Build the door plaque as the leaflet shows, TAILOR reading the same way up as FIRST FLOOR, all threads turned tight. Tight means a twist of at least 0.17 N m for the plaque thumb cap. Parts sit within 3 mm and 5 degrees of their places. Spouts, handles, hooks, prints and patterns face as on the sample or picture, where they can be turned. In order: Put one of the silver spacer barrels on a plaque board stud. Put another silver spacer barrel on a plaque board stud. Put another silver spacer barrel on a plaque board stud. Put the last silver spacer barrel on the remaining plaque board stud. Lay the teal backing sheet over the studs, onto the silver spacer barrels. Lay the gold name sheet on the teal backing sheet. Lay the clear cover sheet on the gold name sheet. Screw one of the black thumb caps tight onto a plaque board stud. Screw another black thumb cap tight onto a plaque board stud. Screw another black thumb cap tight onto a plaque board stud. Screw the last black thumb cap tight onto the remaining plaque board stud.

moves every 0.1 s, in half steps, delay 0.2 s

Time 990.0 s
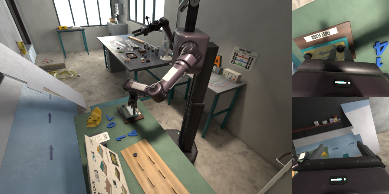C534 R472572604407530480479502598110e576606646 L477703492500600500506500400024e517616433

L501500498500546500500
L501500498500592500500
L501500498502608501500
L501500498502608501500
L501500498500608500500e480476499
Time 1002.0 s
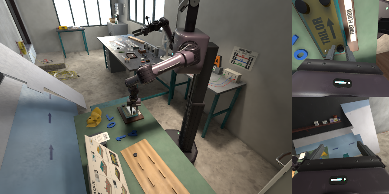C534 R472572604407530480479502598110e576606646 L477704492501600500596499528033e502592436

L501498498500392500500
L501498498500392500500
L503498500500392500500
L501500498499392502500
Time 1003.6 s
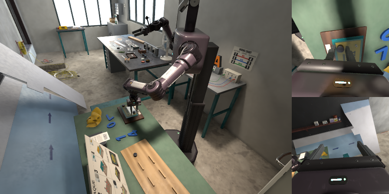C534 R472572604407530480479502598110e576606646 L477704492500600500409500459033e515613433

L504498498500392500500
L501498498500392500500e502506504
L501500498500400500500
L501498498500438500500
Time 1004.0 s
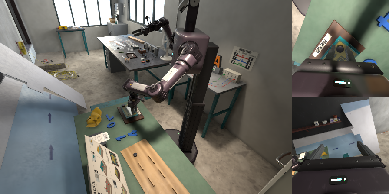C534 R472572604407530480479502598110e576606646 L477704492500600500468500405033e518616433

L504500498500478500500
hold
L501498498500500500481
hold
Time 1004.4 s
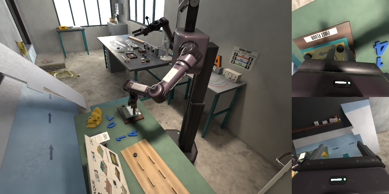C534 R472572604407530480479502598110e576606646 L477704492500600500506500400033e518617434

hold
hold
hold
hold
hold
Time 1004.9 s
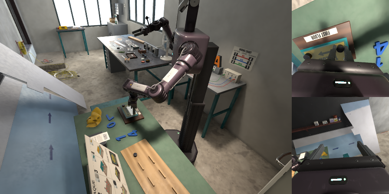C534 R472572604407530480479502598110e576606646 L477704492500600500506500400024e518617434

hold
L501500498502546501500e490486497
L501500498502592501500
L501500498500608500500
L501500498500608500500
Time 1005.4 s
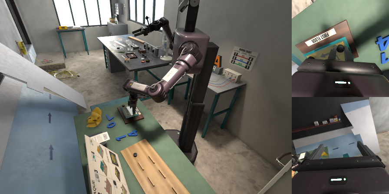C534 R472572604407530480479502598110e576606646 L477704492500600500472500404024e516615433

L501500498500608500500
L503500500500608500500
L503500500500608500500e482474500
L503500500500608500500
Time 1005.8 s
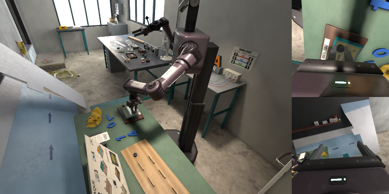C534 R472572604407530480479502598110e576606646 L477704492500600500411500455024e513611433

L504500498500608500500
L504500498500608500500
L504500498500608500500
L504500498500608500500
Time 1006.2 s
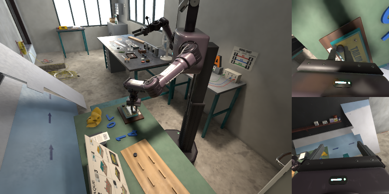C534 R472572604407530480479502598110e576606646 L477704492500600500406500534024e510606433

L504500498500608500500e481474508
L504500498500608500500
L504500498500610500500
L504500498500610500500
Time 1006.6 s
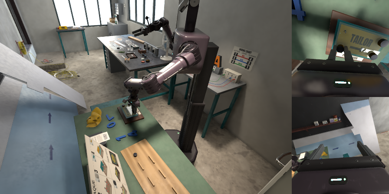C534 R472572604407530480479502598110e576606646 L477704492500600500461500592024e506600433

L504500498500608500500
L504500498500608500500
L504500498500608500500e482470516
L504500498500608500500
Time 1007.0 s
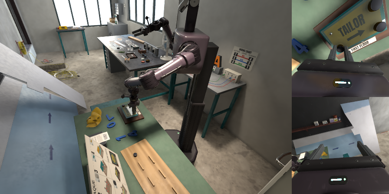C534 R472572604407530480479502598110e576606646 L477704492500600500541500591024e503595435

L504500498500608500500
L503500497500608500500
L503500497500610500500
L503500497500608500500
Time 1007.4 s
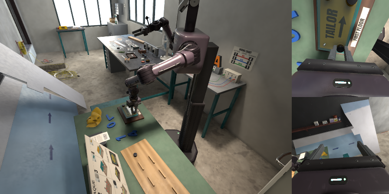C534 R472572604407530480479502598110e576606646 L477704492500600500595500533024e500588438

L503500497498608499500e491484514
L503500497500608500500
L503500497500608500500
L503500497500602500510
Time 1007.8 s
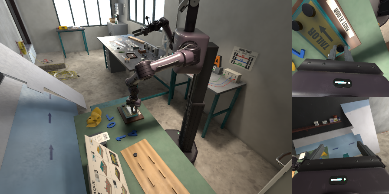C534 R472572604407530480479502598110e576606646 L477704492500600500588500453024e498584441

L503500497500564500500
hold
hold
hold
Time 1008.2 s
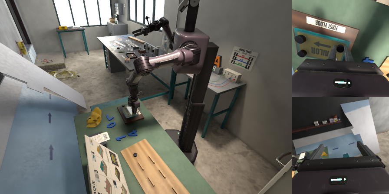C534 R472572604407530480479502598110e576606646 L477704492500600500556500417033e496580444

hold
hold
hold
L501498498499492502500
L501498498499456502500
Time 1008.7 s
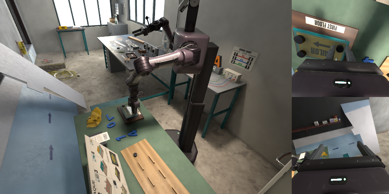C534 R472572604407530480479502598110e576606646 L477704492500600500556500417034e496580444

L501500498500414500500
L503500497500394500500
L503498497500392500500
L501498498502392501500
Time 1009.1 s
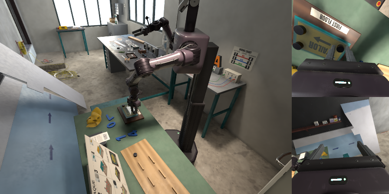C534 R472572604407530480479502598110e576606646 L477704492500600500586500449034e498585441

L501500498502392501500
L503500500500392500500
L501498498500392500500
L501498498500392500500
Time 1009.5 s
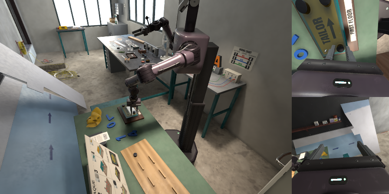C534 R472572604407530480479502598110e576606646 L477704492500600500596500528034e501591437

L503500497500392500500
L501500498500392500500
L501498498499392502500e510520498
L501498498499392502500
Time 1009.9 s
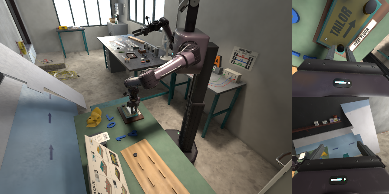C534 R472572604407530480479502598110e576606646 L477704492500600500545500589034e505598434

L503500500500392500500
L503500497500392500500
L501498498500392500500
L501498498500392500500
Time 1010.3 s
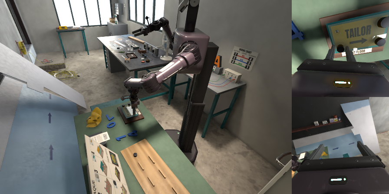C534 R472572604407530480479502598110e576606646 L477704492500600500465500594034e508603433

L501500498500392500500
L503500500500392500500
L503498500500392500500e512518502
L501498498499392502500
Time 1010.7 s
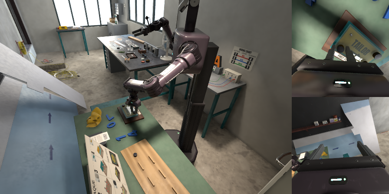C534 R472572604407530480479502598110e576606646 L477704492500600500408500538034e512608432

L501500498500392500500
L503500500500392500500
L503498497500392500500
L501498498500392500500
